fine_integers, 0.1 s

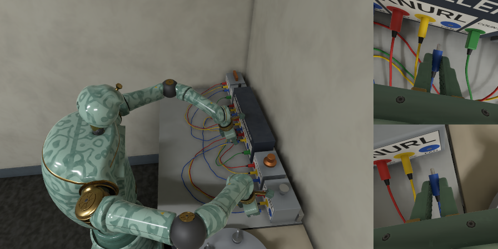R 644 -241 74, 38 -5 -92, -13 -99 0, 12. L 681 131 78, 38 -3 -92, -9 -100 0, 12. Base. Camera 354 -653 989, 8 73 -68, 98 -17 -7
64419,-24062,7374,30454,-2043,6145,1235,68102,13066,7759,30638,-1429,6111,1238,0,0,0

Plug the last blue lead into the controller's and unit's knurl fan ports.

66152,-24449,5491,30532,-1647,6147,32,70035,11602,5573,30548,-1608,6250,42,-4,-1,1
